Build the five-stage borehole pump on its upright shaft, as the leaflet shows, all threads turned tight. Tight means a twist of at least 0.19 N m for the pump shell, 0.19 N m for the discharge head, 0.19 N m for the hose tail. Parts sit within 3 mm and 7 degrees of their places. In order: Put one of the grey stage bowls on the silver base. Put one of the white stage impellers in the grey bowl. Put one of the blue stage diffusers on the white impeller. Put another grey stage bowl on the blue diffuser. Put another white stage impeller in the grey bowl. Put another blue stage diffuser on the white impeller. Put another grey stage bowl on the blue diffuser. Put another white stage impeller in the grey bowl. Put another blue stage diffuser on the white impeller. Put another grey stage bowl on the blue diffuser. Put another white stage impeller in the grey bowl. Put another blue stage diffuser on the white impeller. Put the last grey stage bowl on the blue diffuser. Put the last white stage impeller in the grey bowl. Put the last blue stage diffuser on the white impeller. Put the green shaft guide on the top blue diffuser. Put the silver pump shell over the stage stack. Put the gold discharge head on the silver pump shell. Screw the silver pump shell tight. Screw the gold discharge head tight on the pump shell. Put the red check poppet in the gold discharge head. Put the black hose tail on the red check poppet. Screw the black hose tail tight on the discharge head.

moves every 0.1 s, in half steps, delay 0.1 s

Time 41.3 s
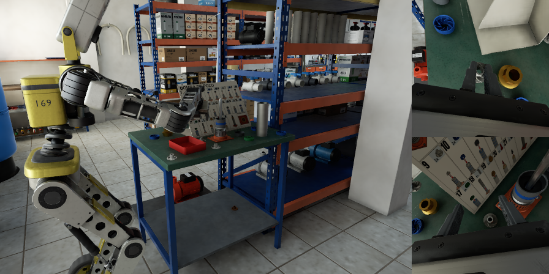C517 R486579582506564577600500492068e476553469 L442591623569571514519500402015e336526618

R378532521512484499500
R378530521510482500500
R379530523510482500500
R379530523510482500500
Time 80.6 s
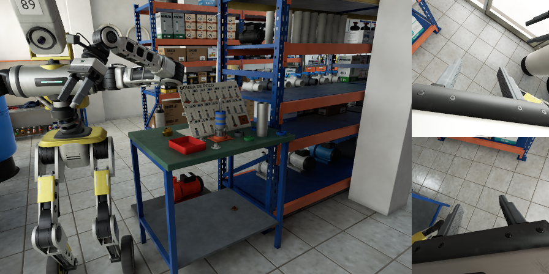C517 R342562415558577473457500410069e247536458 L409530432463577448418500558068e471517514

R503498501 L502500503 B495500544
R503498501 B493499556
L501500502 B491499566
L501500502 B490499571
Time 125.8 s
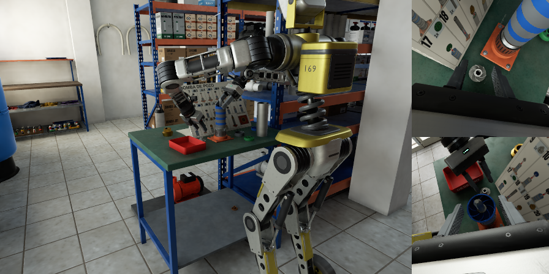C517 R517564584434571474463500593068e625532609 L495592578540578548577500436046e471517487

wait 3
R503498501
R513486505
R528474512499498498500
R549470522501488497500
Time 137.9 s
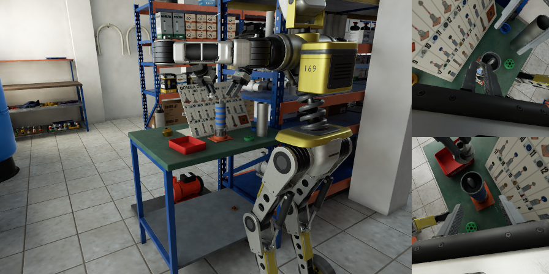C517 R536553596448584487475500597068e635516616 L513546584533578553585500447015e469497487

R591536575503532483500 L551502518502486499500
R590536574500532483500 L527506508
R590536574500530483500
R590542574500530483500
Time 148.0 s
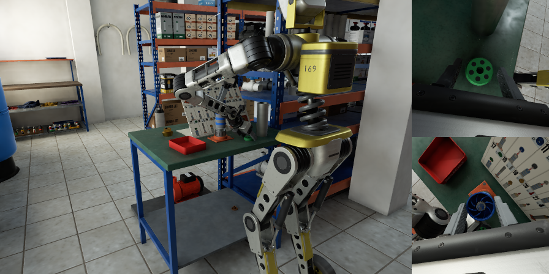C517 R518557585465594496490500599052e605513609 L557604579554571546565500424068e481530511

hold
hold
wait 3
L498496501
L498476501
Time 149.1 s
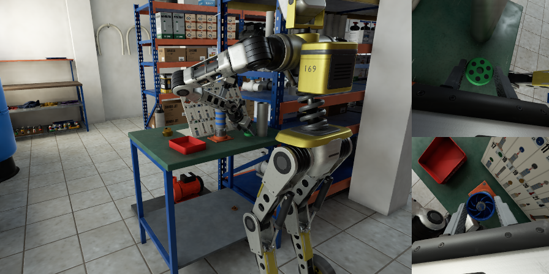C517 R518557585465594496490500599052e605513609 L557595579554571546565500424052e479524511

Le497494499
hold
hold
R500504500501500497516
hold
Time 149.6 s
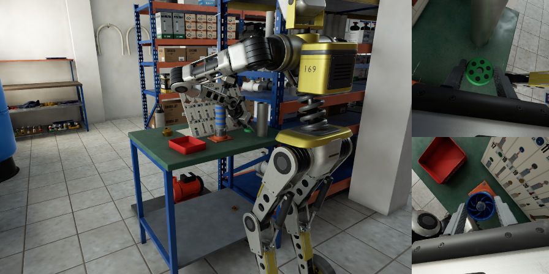C517 R518557585465594496490500599052e605513609 L557592579554571546565500424052e478523511

hold
hold
R502500499
hold
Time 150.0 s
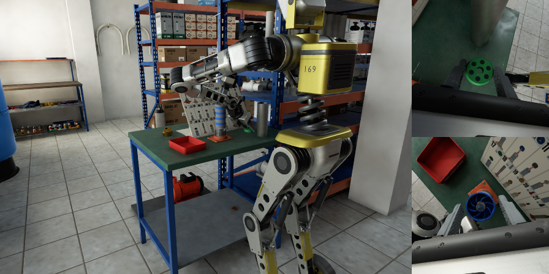C517 R518558585466594496490500599068e605513609 L557592579554571546565500424052e478523511

R504488499
R511468502
R529444507499502503500
R550426516499504506500
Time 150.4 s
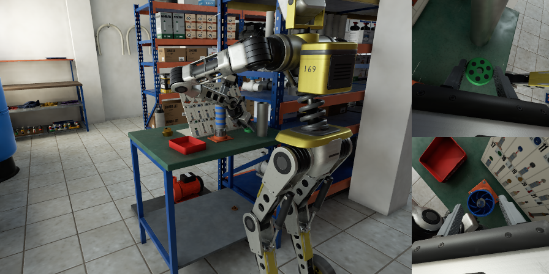C517 R521551585466594497490500600068e607510611 L557592579554571546565500424052e478523511

R575428528498506508500
R596446543499508513500
R609472551499510516500
R615494554500512517500
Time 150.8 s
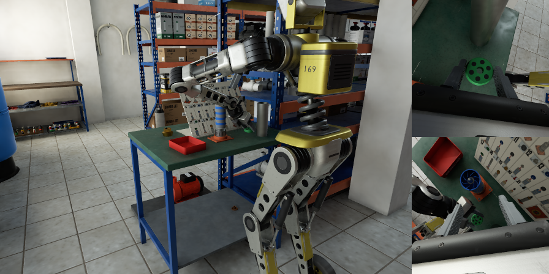C517 R540540593457590498496500600068e630508617 L557592579554571546565500424052e478523511

R613516553500512517500
R607538552499510516500e660520474
R603554550500510514500e653514457
R601562547500510514500e647506442
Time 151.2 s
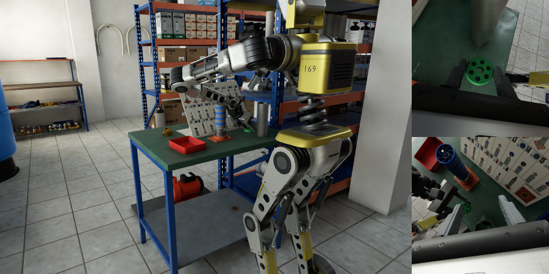C517 R563546604446584502504500600068e663512612 L557592579554571546565500424052e478523511

R598564546500510514500
R595564546502510513500
R582554541501510512500
R559538529501506509500
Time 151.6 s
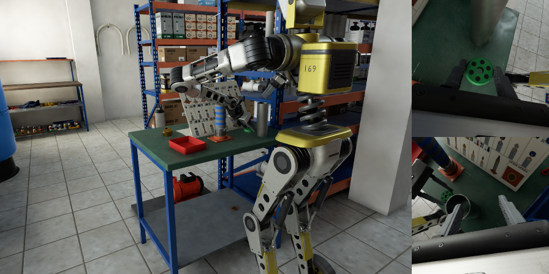C517 R583559613438578507512500599068e688509598 L557592579554571546565500424052e478523511

R534522518502504506500
R515512507
hold
hold
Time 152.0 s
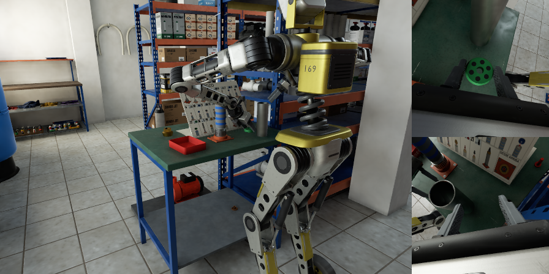C517 R587562616436576509513500599068e692507594 L557592579554571546565500424052e478523511

hold
R497498495499488496514 L496480501500498500500
R491496487499474488500 L491458501500496500500
R487494478501456480500 L483430504500494500500
R484494470502442474500 L479408505500494500500e479438488
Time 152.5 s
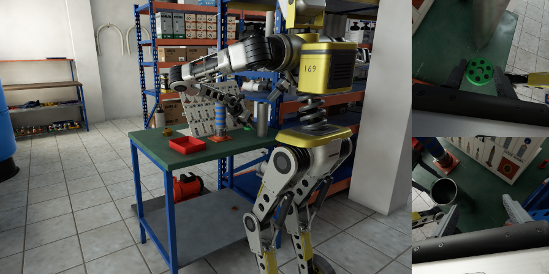C517 R586562614440580500500500600082e688509598 L556586579553571547566500425052e476519509

R482492467507430471500 L473394507500492500500
R483490465510424469500e417510555 L466390507500490500500
R482490467517420469500 L454392508500488500500
R481490469521416471500 L442400511500484500500
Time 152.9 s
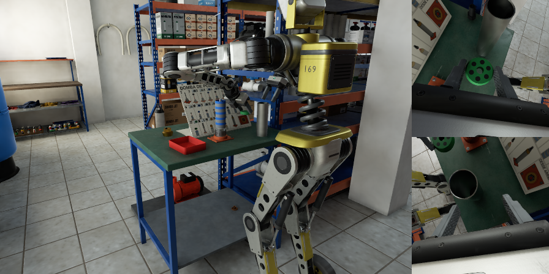C517 R583560607464591480450500587082e671512609 L549564581550571550571500430052e472504503

R479488470528414473500 L430412515500478500500
R479488473530414477500 L421428516500476500500e491462448
R480488478532420483500e418484523 L415460515500474500500e495476455
R482490481528432488500 L415490515500474500500
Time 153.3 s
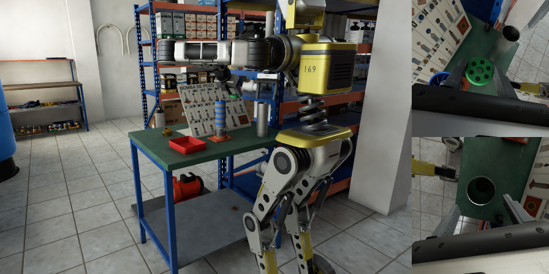C517 R578558601494599487408500540082e651511616 L534547584541571558581500442052e470496493

R485490486521450495500 L429504513500478500500
R489496491513468498500 L448510509500484500500
R496498498507484500500 L475506505
hold
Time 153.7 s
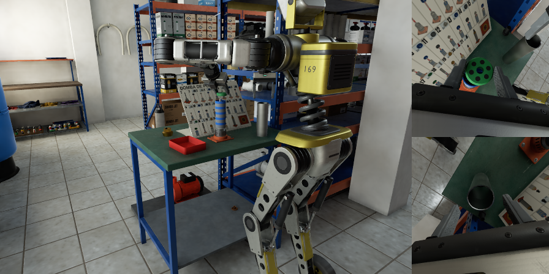C517 R575556598500600500400500508082e644509617 L520547586532571563589500454052e469497488

R500500500 L500500500
hold
R500504500498502501494 L500502500
R500522500 L500512500
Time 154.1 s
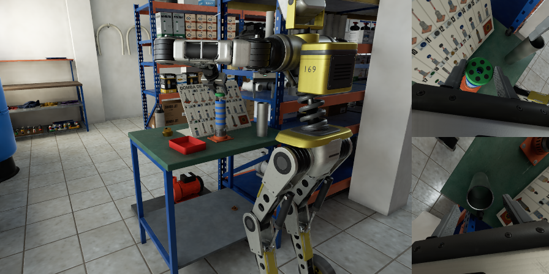C517 R575556598500600500400500508082e645509617 L520547586532571563589500454052e469497488

R501544502500500500500 L500522500
R501556502 L500524500
R501556502 L500522500
R500548500 L502520499
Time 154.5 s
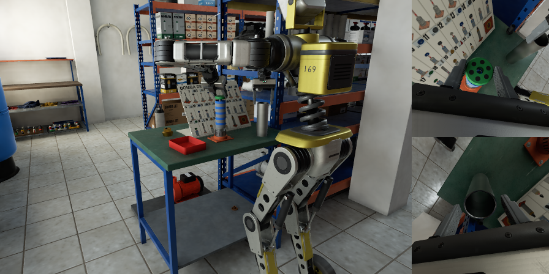C517 R575567599500600500400500507076e645514616 L520552586532571563589500454052e469499489

R500538500 L500516500
R500520500 L500510500
R500506500
hold
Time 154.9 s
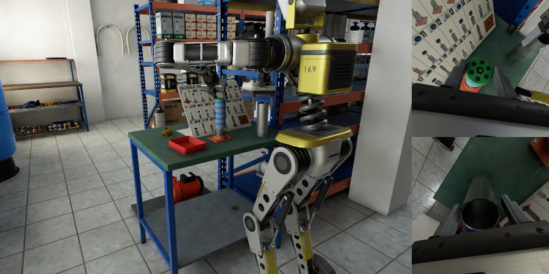C517 R575572599500600500400500508076e645516616 L520554586532571563589500454052e469500489

R500500500500500500472
hold
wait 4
R500496500
R500478500
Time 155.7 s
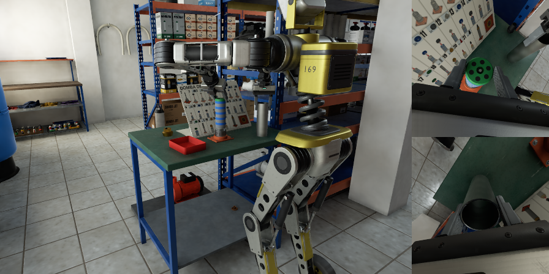C517 R575572599500600500400500508059e646516616 L520554586532571563589500454052e469500489

R500454500
R498444501
R498446501
R500466500
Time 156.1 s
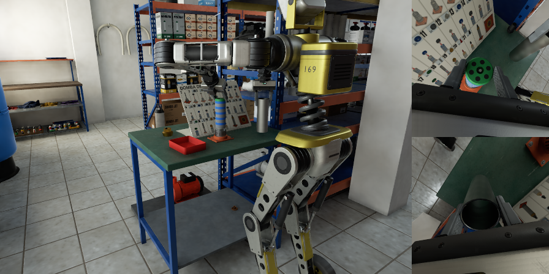C517 R575563599500600500400500507059e645512617 L520554586532571563589500454052e469500489

hold
hold
hold
R486482497500490500500 L500502500500500500516
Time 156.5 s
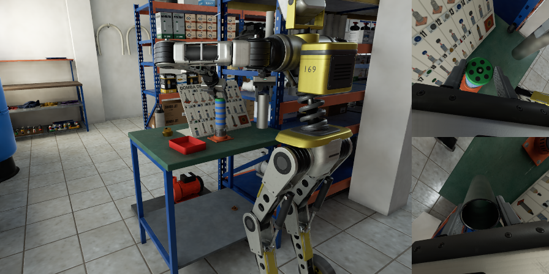C517 R575561599500600500400500508059e645511617 L520554586532571563589500454052e469500489

R471464493500478500500
R450442488500462500500
R436426486500448500500 L499496498
R427414483501440502500 L494484487
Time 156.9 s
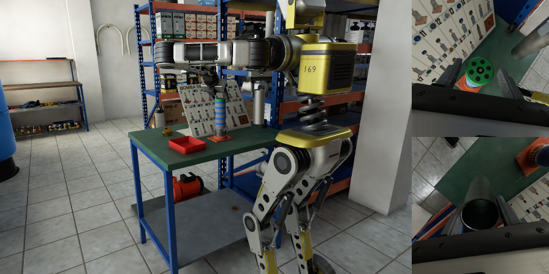C517 R566550597500600500402500481059e634506618 L520554586532571563589500454068e469500489

R425410479501438502500e419430493 L483472475500498500492e499498484
R425408479500438500500e420414483 L460462464500496500500e498482441
R423410480500438500500e424412475 L437464461500492500500
R423412480501438502500e430416466 L411492481500484500500
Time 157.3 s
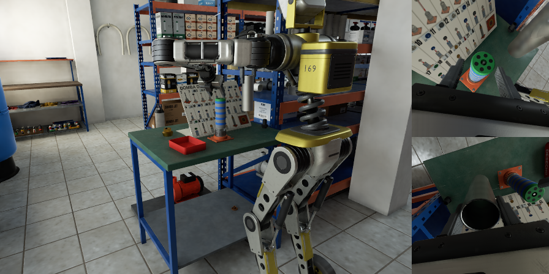C517 R550531592501600499420500440059e617490614 L512547579530571564590500457060e470497478

R421410482501438502500e430426459 L392526507500476500500
R419424481500434500500e426436449 L384544519500474500500
R416440481498430501500e425450445 L387548523500474500500
R419470481501432502500e428476445 L392552527500476500500
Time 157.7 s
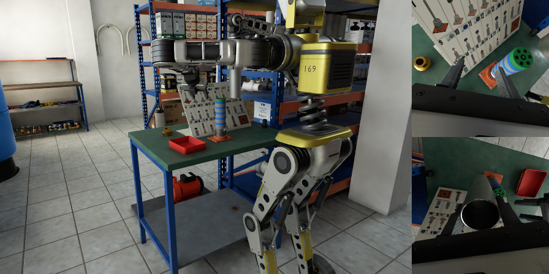C517 R533515588501600499458500409059e601476604 L488555582519571568597500474060e470499475

R424494482501438502500e430496449 L396556533500478500500
R442506487501452502500 L402562541500482500500
R461506493501468502500 L409566548501484502500
R483504497500484500500 L417572553501486502500
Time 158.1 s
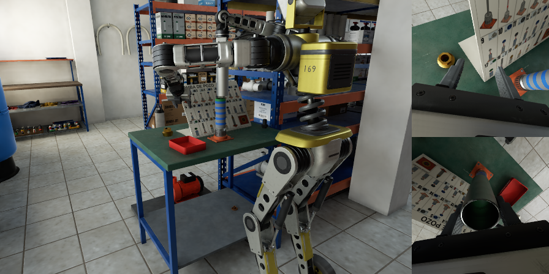C517 R520515585500600500493500400059e589476595 L467568591509571570599499487060e469505484

R494500499 L422574556501488502500
L426572554500490500500
L433566551500490500500
L450552540501492502500
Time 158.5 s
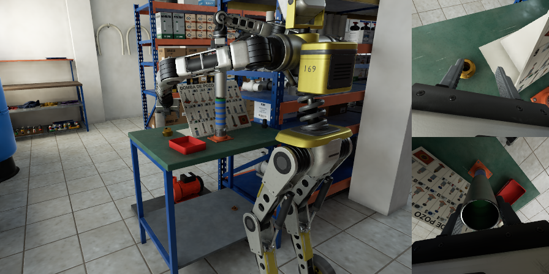C517 R519515585500600500495500400059e588477595 L451583602504571571600499495060e473517500

L468534527
L485516513500498500500
L496504505500498500500
hold
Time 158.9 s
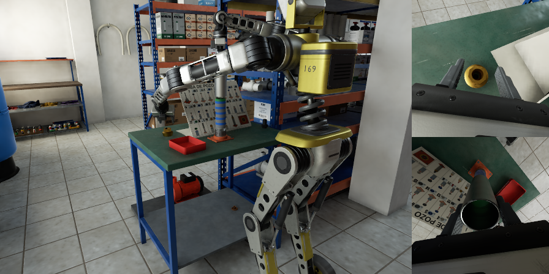C517 R519515585500600500495500400059e588477595 L447588605502571571600499497060e476522507

L500498500
hold
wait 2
L502498499
hold
